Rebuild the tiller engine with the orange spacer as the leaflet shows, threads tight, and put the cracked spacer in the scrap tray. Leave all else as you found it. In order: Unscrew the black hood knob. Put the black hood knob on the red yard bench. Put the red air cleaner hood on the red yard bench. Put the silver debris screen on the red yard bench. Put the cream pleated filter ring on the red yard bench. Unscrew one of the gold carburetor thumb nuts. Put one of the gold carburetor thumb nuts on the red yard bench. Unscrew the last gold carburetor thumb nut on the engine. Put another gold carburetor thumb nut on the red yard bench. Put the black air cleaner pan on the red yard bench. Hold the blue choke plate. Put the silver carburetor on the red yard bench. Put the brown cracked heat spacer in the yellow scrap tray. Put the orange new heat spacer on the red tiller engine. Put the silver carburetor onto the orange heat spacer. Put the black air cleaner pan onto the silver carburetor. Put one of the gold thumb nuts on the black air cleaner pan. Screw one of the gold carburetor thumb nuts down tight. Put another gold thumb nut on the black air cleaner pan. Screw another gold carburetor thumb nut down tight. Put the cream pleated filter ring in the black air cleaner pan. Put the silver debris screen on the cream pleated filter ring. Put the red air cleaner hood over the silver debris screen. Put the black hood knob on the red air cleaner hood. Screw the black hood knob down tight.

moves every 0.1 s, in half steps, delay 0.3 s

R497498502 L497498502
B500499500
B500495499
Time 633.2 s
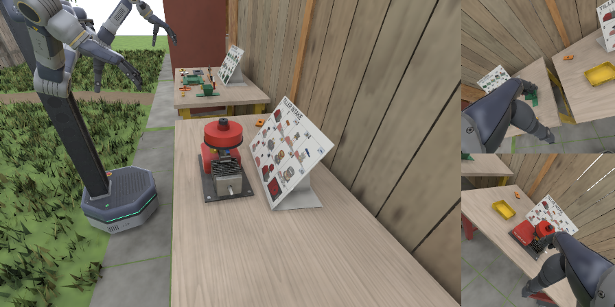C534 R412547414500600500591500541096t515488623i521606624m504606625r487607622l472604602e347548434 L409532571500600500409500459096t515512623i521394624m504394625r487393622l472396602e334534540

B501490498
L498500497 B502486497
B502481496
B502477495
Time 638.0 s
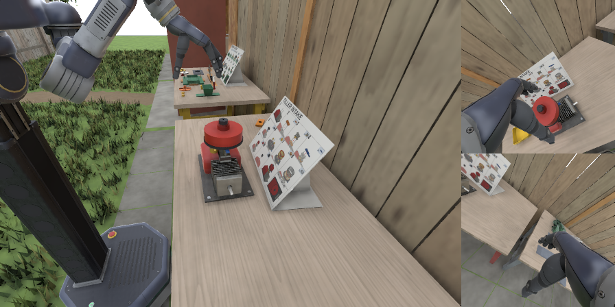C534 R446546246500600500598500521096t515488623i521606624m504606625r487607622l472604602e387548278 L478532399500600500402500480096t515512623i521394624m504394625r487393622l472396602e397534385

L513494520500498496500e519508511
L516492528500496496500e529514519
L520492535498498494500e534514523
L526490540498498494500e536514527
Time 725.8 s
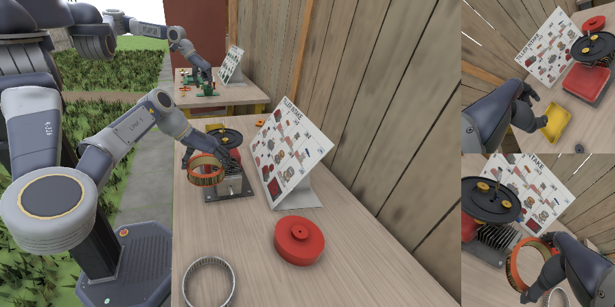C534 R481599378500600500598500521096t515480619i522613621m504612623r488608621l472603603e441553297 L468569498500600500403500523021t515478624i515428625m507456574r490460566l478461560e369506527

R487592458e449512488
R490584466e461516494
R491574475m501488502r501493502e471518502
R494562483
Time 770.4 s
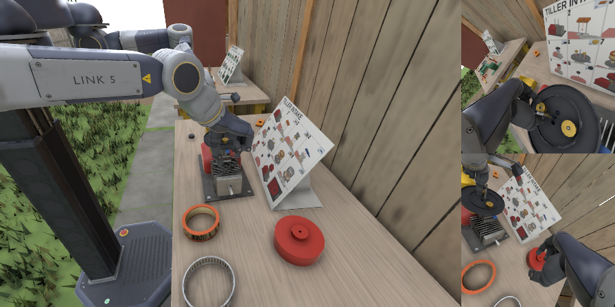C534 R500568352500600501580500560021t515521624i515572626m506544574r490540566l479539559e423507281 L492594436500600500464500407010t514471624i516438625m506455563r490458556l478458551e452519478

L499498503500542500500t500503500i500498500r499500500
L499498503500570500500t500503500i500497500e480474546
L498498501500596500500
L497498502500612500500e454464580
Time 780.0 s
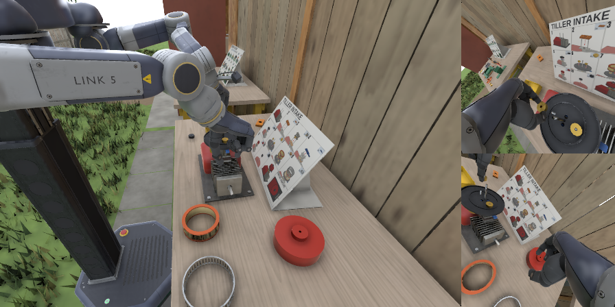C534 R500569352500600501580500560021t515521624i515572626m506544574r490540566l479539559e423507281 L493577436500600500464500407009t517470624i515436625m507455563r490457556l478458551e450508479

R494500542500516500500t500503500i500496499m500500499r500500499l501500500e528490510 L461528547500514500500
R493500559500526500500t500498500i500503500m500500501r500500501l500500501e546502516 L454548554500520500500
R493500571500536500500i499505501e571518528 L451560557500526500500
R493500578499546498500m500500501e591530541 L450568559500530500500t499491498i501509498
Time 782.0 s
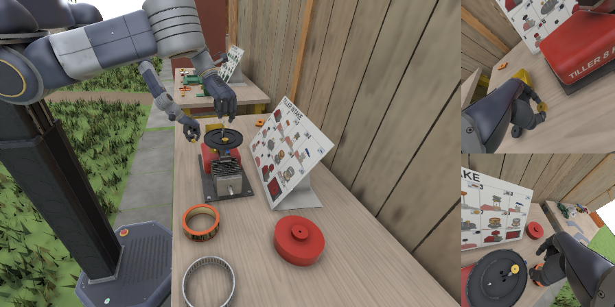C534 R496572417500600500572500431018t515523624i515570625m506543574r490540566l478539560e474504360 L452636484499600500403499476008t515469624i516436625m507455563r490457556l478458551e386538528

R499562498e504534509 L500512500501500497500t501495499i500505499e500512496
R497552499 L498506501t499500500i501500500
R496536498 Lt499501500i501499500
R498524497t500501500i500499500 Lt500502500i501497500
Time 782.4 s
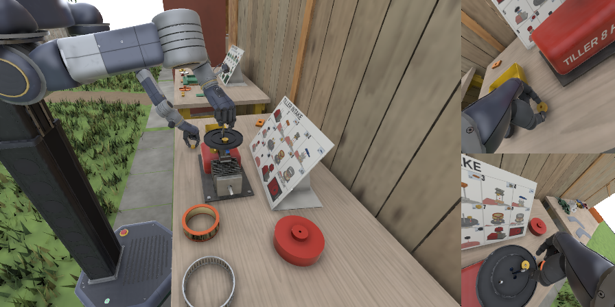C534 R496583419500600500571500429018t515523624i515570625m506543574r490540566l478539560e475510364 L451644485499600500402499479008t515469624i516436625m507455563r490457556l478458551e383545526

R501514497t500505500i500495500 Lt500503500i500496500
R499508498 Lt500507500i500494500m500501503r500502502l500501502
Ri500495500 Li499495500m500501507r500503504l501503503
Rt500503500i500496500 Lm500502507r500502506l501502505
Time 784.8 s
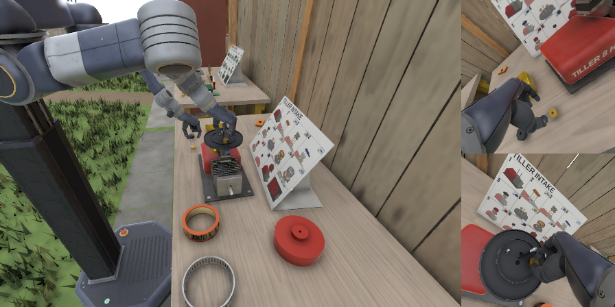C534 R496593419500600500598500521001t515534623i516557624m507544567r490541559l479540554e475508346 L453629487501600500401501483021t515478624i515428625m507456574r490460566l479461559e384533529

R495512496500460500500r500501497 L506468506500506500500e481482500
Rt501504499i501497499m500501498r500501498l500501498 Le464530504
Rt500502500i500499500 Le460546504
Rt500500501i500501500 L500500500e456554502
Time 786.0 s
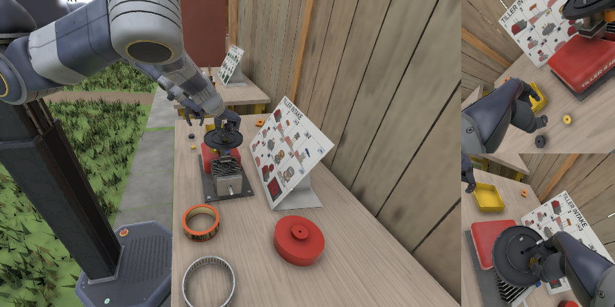C534 R496593420500600500567499575001t515535623i516558624m507544567r490541560l479540554e471500333 L457614489500600500400500492021t515478624i515428625m507456574r490460566l479461559e368535527

R494514494499464503500t500492501i499508501m500498504r500499505l500500503 L511452510500510500500
R497512495498462501500t500490502i499512502m500500507r500500504l500500503e501510490 L513446509502512499500
R497512495498484501500t500488502i499513502r500500502e503520491 L513446509502512499500
R496512493498516501500t500486503i499512502r500500502l500500502e504510502 L513446509500512500500
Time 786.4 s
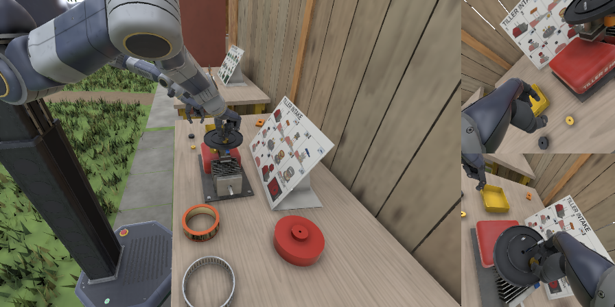C534 R496593420500600500557500582001t515535622i516558623m506543568r490541561l478540555e471499333 L458610491500600500400500495021t515478624i515428625m507456574r490460566l479461559e362544524

R496512493498534501500t500485503i499502501e506518501 L513446509498512501500
R494512494500544500500t501483503i500499500e510546489 L514446510500512500500
R497508495500562500500r500499501l501499501e515566493 L515440509500514500500
R501498497502582499500t500502500e517552522 L515432509500514500500
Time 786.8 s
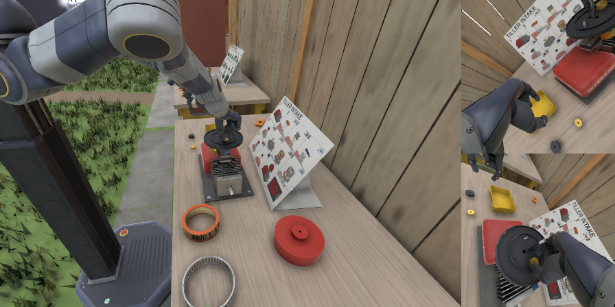C534 R496593420500600500555500584009t514533622i515572626m507544574r490541565l478540558e471499333 L461598493500600500400500505021t515478624i515428625m507456574r490460566l479461559e365531528

R502496499501596497500t500506500i500499500 L515432512500512500500e503480501
R498498501499606498500 L514434515500512500500e503490501
R498498501499614498500 L513440513500510500500
R497498499497618499500e508538609 L511450510500506500500
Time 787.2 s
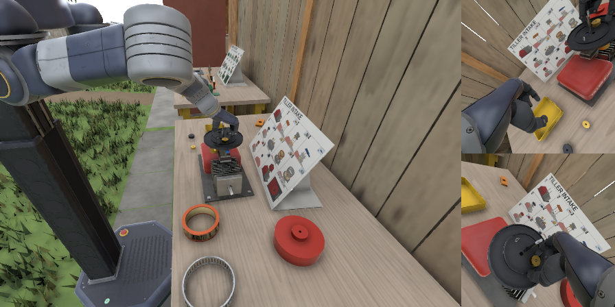C534 R496595419499600500589501545022t515520625i515570625m507544574r490540566l479539559e473509333 L465584495500600500401500515021t515478624i515428625m507456574r490460566l479461559e367518529

R496500498498610501500t500507500i500495500e499532603 L508462505500504500500
R495500496498592501500 L506474501
R495500496498550501500i500495500 L502484499500502500500
R496500498498488501500t500506498i501494498 L502490499
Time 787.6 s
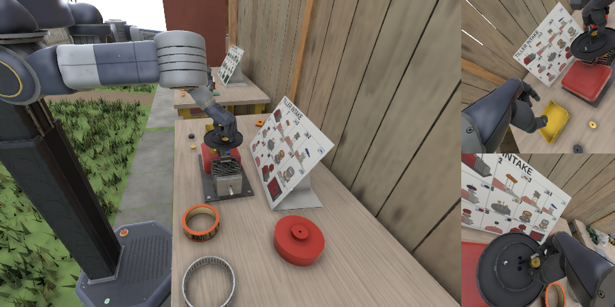C534 R496594420500600501593500462017t515524625i515569626m507544574r490540566l479539559e477517353 L468572498500600500402500521021t515478624i515428625m507456574r490460566l479461559e368515529

R498500497500436500500t501512496i502488496m500500497r500500497l500500498e503472457
R500498496500402500500t501512496i502487496
R499498498500386500500t501515496i502485496m500500497r500500497l501500497e498466401
R499498498502382499500t500516495i502484495m500500497r500500497e490466395
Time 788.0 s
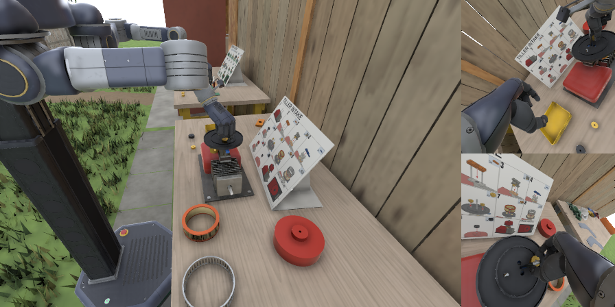C534 R496595419499600500585501447009t516530625i515565625m507544574r490540566l479539559e476521361 L469569499500600500403500522021t515478624i515428625m507456574r490460566l479461559e369514529

R499498498502388499500t500517495m500500497r500500497l501501498
R496498498500402500500t500515495i502485495m500500497r500500497l500500498e482476424
R496498498501412502500t500514496i502486496m500500497r500500497l500500498e482468450
R496500498503424501500t500513496i502487496m500500497l500500498
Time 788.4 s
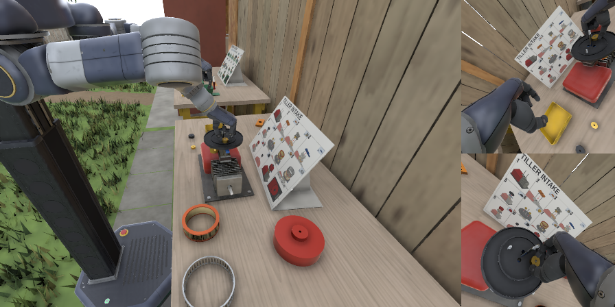C534 R496595419500600500596500528008t516531624i515564625m507544569r490540562l479539556e476513342 L469569499500600500403500522021t515478624i515428625m507456574r490460566l479461559e369514529

R496498498503442501500t500512496m500500497r500501498l500501498e490460495
R499498498501454502500i502487496m500500497l500501498
R500498500502464499500t501511497m500501498r499501498e497488499
R499498498502480499500t501512496i502485495r499501499l500501499
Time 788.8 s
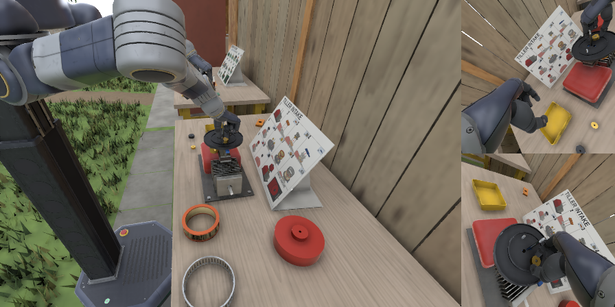C534 R496595419500600499562501579007t515532624i515565625m507544566r491540559l479540553e472507330 L469569499500600500403500522021t515478624i515428625m507456574r490460566l479461559e369515529

Rt502515495i503484495
Rt501516495i503483495r500502499l500501499
hold
R497498499
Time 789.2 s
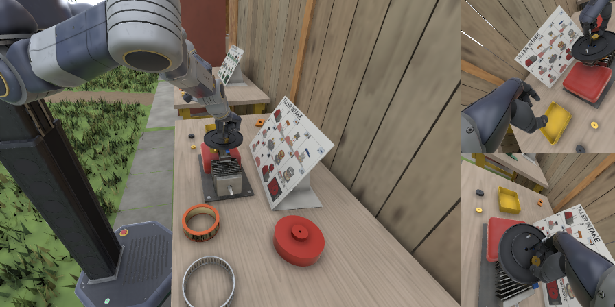C534 R496595419500600500544500590008t515531624i515564625m507545563r490541557l478541551e471502330 L469569499500600500403500522021t515478624i515428625m507456574r490460566l479461559e369514529

hold
R496498498t500514496i502485495
hold
Rt500513497i502486496
Ri502487496
Rt501512497i502488497
Rt501509497i502490497
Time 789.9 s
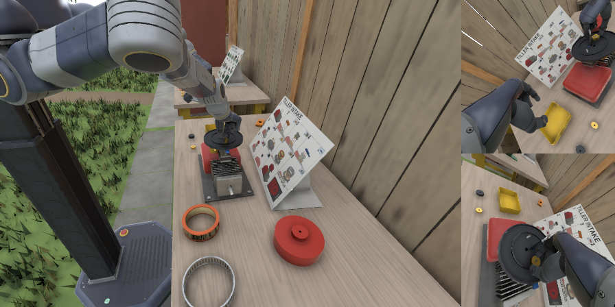C534 R496595419500600500544500590008t515531624i515564625m507545563r490543556l478542551e471503330 L469569499500600500403500522021t515478624i515428625m507456574r490460566l479461559e369514529

Lt500502501i500497501m499500502
Rt500509497 Lt500511502i501488502m499499516
Lt500522501i504477501m498482538
Lt500528498i507474498m499452545
Lt500522497i506480497m501443531
Li504490498m502458511
Lm501481501
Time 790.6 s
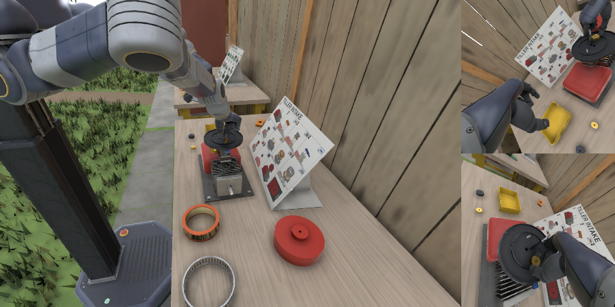C534 R496595419500600500544500590009t515531624i516564625m507545563r490543556l478542551e471503330 L469569499500600500403500522041t515490626i517414627m505454595r490460566l479461559e369514529

hold
hold
Rt501513497i502486496
Rt501515496i502484495
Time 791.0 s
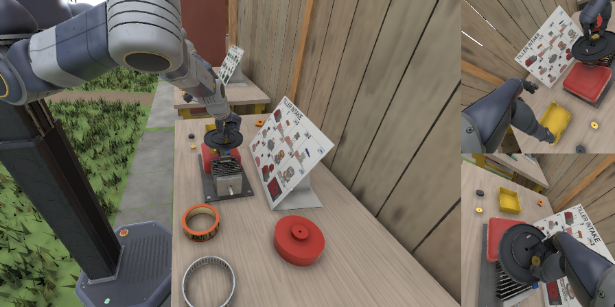C534 R496595419500600500544500590009t515531624i516564625m507545563r490543556l478542551e471503330 L469569499500600500403500522096t515512623i523395625m506396626r490460566l479461559e369514529

Rt501514496
Rt500507498i501492498 Lt500495502i501501500
R496500498500504500500t500499500i501500500 Lt500490503i500503501m500503500r500500499l500499499
R496500498500514500500t500498500i500502500 L498496497t500497501i500502500r500500501l500499500
R496500498500528500500t500497500i500503500e503502508 Lt500497501r500499500
R496500498500540500500t500496500i500503500e506530494 Lt500492502i500503501m500504501r500500498l500500499
R498500497500554500500e510550494 Lt501484503i500504501m500508501r500500497l500500497
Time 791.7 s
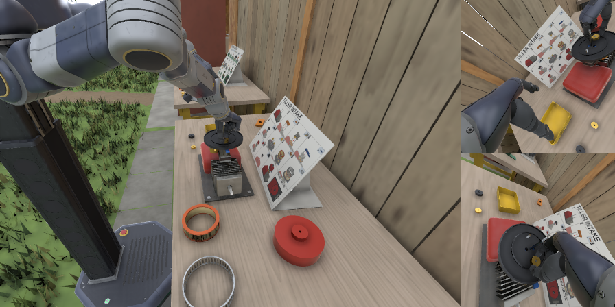C534 R496595419500600500546500589010t515530624i515566625m507545563r490543556l478542551e471502330 L469569499500600500403500522093t515505625i523400626m506396626r490460565l479461559e369514529

R501498497500574500500 Lt500486502i500504500r500500497l501500497
R500498500502590499500 L499500498t500510498i501494498m500498499r500500502l500500502
R498498501499602498500e521534577 Lr500500502l500501502
R498498501499612498500t500499500m500499505r500500503l500498504e519526600 Lr500500502l500500502
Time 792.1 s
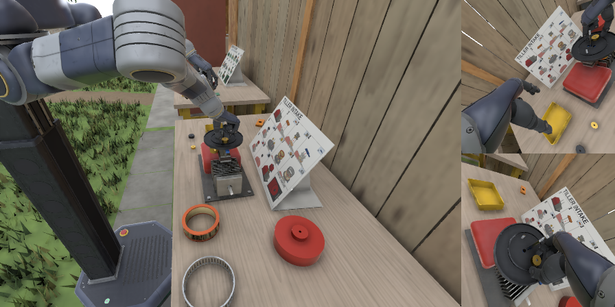C534 R495595419499600499574501567016t515526624i515569626m507545563r490543556l478542551e472507330 L469569499500600500403500522076t515495627i523405627m506403626r490460564l479460557e369514529

R498498501499618498500m500498507r500499504l500499503e512530611 Lr500500501
R497500499498618501500t500504500i500496500m499499510r500498509l501498508e503526612
R496500498498602501500t500505500i500495500e496522590
R496500498498576501500i500495500r500499505
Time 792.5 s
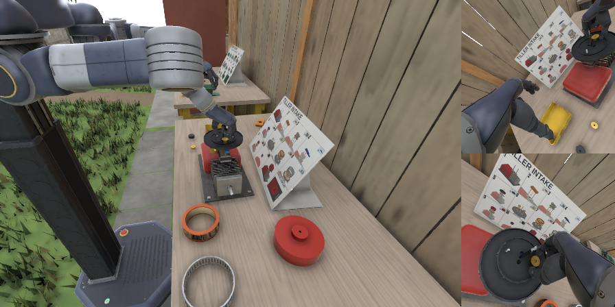C534 R496594419500600501600500494016t515526624i515569626m507544566r490542558l478540553e476515344 L469569499500600500403500522093t515507625i524399625m506399625r490460565l479461559e369514529

R495500496498518501500t500503499i500496499l500500501e497502518
R498500497500458500500t501509497i501491497m500500498r500500498l500500498 L498496497
R498500497500416500500t502515496i502484495m500500497r500500497e504470440
R498498497500392500500t501516495i502484495m500500497r500500497l501500497
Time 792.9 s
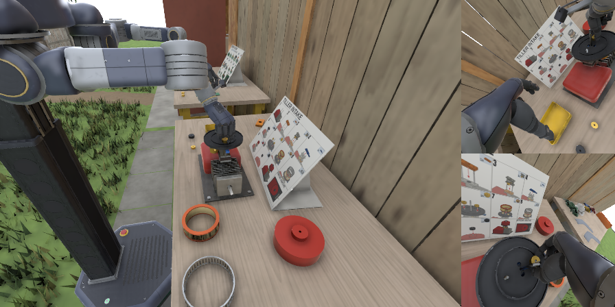C534 R496595419500600500576500434010t515529624i515566626m506543574r490540566l479539560e476521362 L469569499500600500403500522094t515507624i524398625m506399625r490460566l479461559e369514529

R499498498500384500500m500500497r500500497e494466399
R497498499500384500500i503484495m500500497r500500497l501501497e486468397
R496498498501394502500m500500497r500500497e481472412
R496498498503406501500m500500497r500500497l500500498
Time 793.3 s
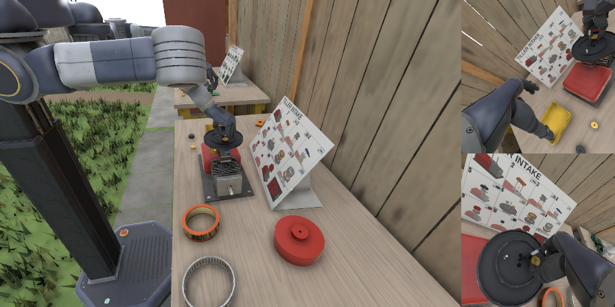C534 R496595419500600500600500495007t516531624i515564625m506543571r490540563l479539557e476515350 L469569499500600500403500522094t515507624i524398625m506399625r490460566l479461559e369514529

R494500499503418501500t500510497i502488496l500500499e484468460
R494500499501434502500t500503499i500496499m500500501r500500501l500500501
R497498499501450502500t501499500i499500500m500500502e492460505
R497498499503458501500t501497500i500501500
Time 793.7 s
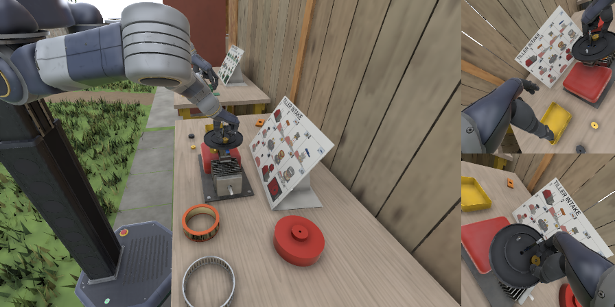C534 R496595419500600499575501566007t516532624i516565625m506544567r490540559l479540554e473509332 L469569499500600500403500522094t515507624i524398625m506399625r490460566l479461559e369514529

R497498499502482499500t500496500i500502500e500504496
R499498498500516500500t500497500e503516498
R499500498501536502500i500501500e506528494
R499500498500548500500t500498501m500500501r500500501l500500501e509556487
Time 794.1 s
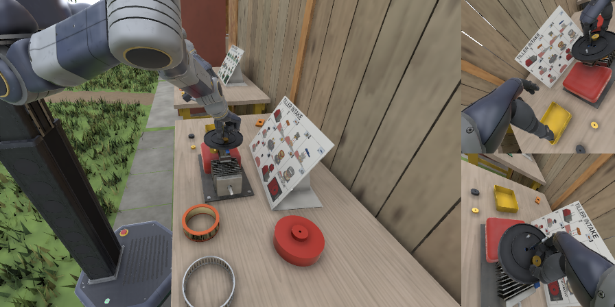C534 R495595419500600500547500588010t516530624i515567626m506543569r490540561l479540555e471502331 L469569499500600500403500522094t515507624i524398625m506399625r490460566l479461559e369514529

R499500498500570500500t499498501m500500502r500500502l500500502e513576501
R499498498502588499500t499498501m500499503l500500503
R500498500499602498500m500500502r500500502l500500502e522540567
R500498500499612498500t500499500m500500502r500500502e521530603
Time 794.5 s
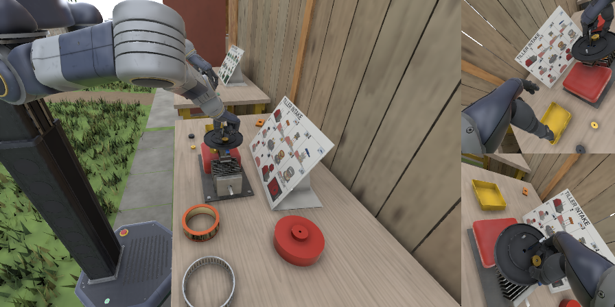C534 R495595419499600499572501570014t516526624i515568626m506544569r490540561l479540555e472509329 L469569499500600500403500522094t515507624i524398625m506399625r490460566l479461559e369514529

R498498501499616498500m500500502r500500502l500500501
R497500499497616499500t500503500i500498500m500500502r500500502l500499502e506524613
R496502498496604500500t500506500i500495500m500501502e498514601
R496498498497586499500i500495500
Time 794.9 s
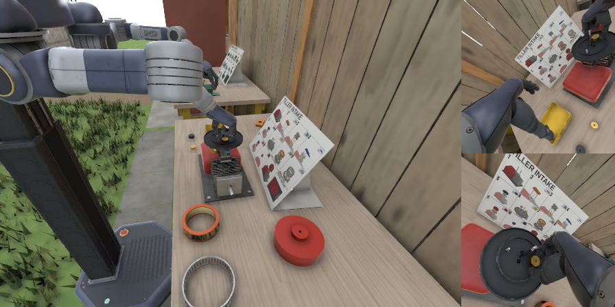C534 R496594419500600501600500498016t515525625i515569626m506543572r490540564l478540558e476519341 L469569499500600500403500522094t515507624i524398625m506399625r490460566l479461559e369514529

R496498498498532501500t500505499i500495499
R496498498498468501500t501510497i501491497m500500498r500500498l501501498e502486484
R498498497500422500500t501514495i502485495m500500497r500500497
R498498497502396499500t501514495m500500497l501501497e502464415
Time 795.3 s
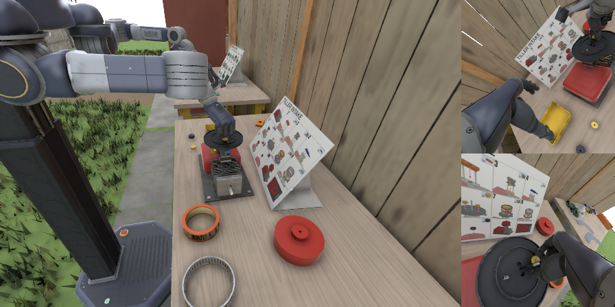C534 R496595419500600500575500434010t515529625i515565626m506544574r490540566l478539560e476525361 L469569499500600500403500522094t515507624i524398625m506399625r490460566l479461559e369514529

R498498497501386502500t501515495i503484495m500500497r500500497
R499498498501382502500m500500497r500500497l500500498e486468397
R497498499502388499500t500514496m500500497r500500497l500500498
R496498498502400499500m500500497r500500497l500500498e480472428
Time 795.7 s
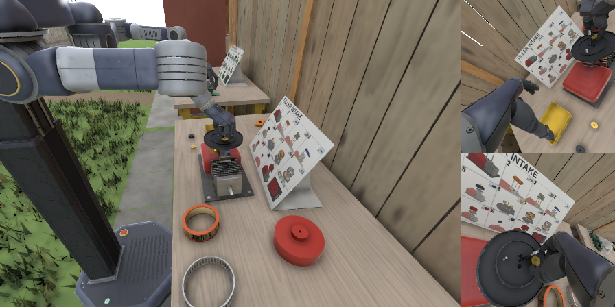C534 R496595419500600500600500491007t516531624i515564625m507544571r490540563l479540557e477520350 L469569499500600500403500522094t515507624i524398625m506399625r490460566l479461559e369514529

R494500499501412502500e483452459
R494498499501430502500m500500497r499501498l500501498
R496498498501444502500
R497498499503454501500m500500497r500501498l500501498e496488498
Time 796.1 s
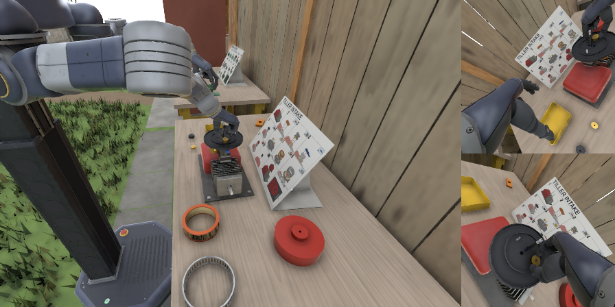C534 R496595419500600499576501565007t516532624i516564625m507544567r491540559l479540554e473513330 L469569499500600500403500522094t515507624i524398625m506399625r490460566l479461559e369514529

R497498499503474501500
hold
Rm500501499r499502499l500501499
hold
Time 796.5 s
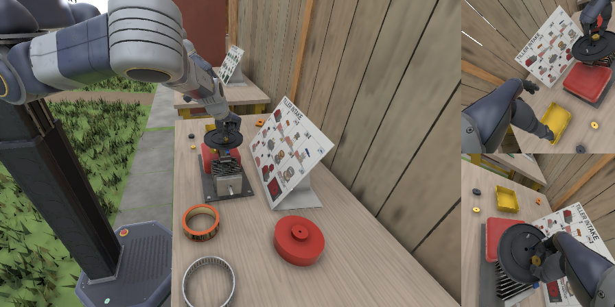C534 R496595419500600500545500589007t515532624i516564625m507544564r490541557l478541552e471506328 L469569499500600500403500522094t515507624i524398625m506399625r490460566l479461559e369514529

Rt501511497i502487496r500501500
R496498498500502500500t500504499i500496499m500499500r501499500l500499500
R496498498500508500500t500499500i500501500
R494498499500524500500t500498500i500502500r500499500e502504503
R494500499500540500500t500497500i500503500e505530497
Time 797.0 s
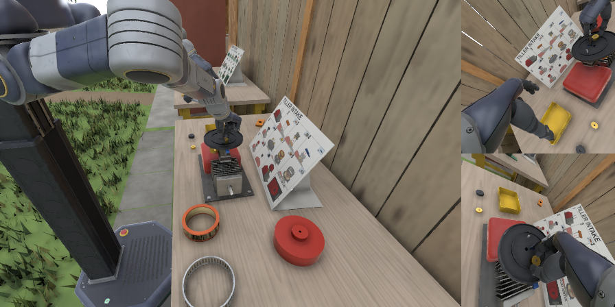C534 R496595419500600500544500590008t515531624i516564625m507545563r490543556l478542551e471506327 L469569499500600500403500522094t515507624i524398625m506399625r490460566l479461559e369514529

R499500498500556500500t500497500e508548497
R501500497500574500500
R500498500500590500500
R500498500499602498500e522532579
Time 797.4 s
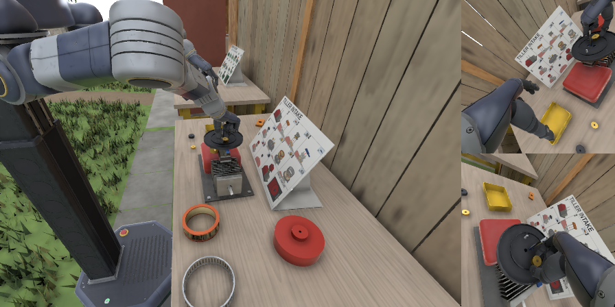C534 R495595419500600500563500578012t515529624i515568625m507544563r490541556l478541551e471508327 L469569499500600500403500522094t515507624i524398625m506399625r490460566l479461559e369514529

R500498500499612498500t500498500m500500504r500499502l501499502
R498498501499618498500m500500506r500499506l501498505e514534610
R496502498498618501500t501502500i500497500m499500510r500499510l501498508e505518615
R496500498498602501500t501504500i500495500
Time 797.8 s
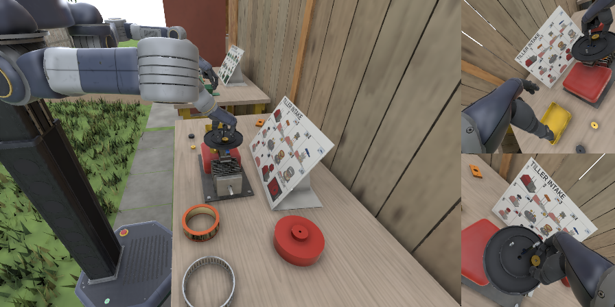C534 R496594419500600501598500518014t515527624i515569625m507544563r490541556l478541551e475518336 L469569499500600500403500522094t515507624i524398625m506399625r490460566l479461559e369514529

R496498498497580499500i500495500
R495500496498526501500t500499500i500498499e497504525
R498500497498464501500t500505499i500493498r500500499l500501499
R500500496500420500500t501512497i502487496m500500497r500500497l500500497e505472437
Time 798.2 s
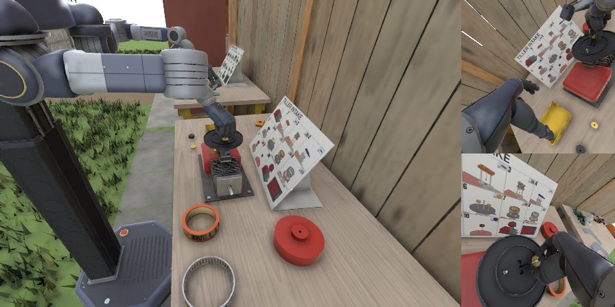C534 R496594419500600501581500441011t515529624i515566626m506544573r490540566l479539559e477524357 L469569499500600500403500522094t515507624i524398625m506399625r490460566l479461559e369515529

R498498497500394500500t501516496i502484495l501500497
R496498498500384500500m500500497r500500497l501501497e494466399
R497498499501382502500i502484495m500500497r500500497
R496498498501390502500m500500497r500500497l500500498e480470406
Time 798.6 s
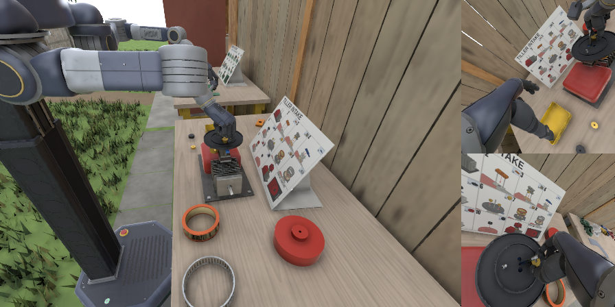C534 R496595419500600500596500471008t516530624i516564625m506544572r490540564l479539558e477522354 L469569499500600500403500522094t515507624i524398625m506399625r490460566l479461559e369514529

R496498498503402501500m500500497r500500497l500500498
R494500499503412501500t500509497i502489497m500500499r500500499e482452461
R494500499503430501500t500502499i500497499m500500501r500500501l500500501e488440493
R496498498503448501500t500498500i500501500m500500502
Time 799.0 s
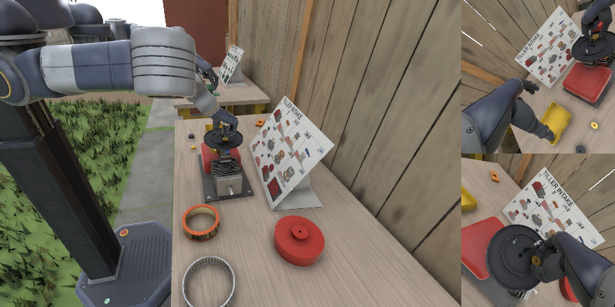C534 R496595419500600499585501552007t516532624i515564625m506544568r491540561l479540555e474515333 L469569499500600500403500522094t515507624i524398625m506399625r490460566l479461559e369514529

R497498499501460502500t500497501i500501500e497484502
R499498498500494500500t500496501i500502500e499496503
R499498498500528500500e503516498
R499498498500544500500t501498500
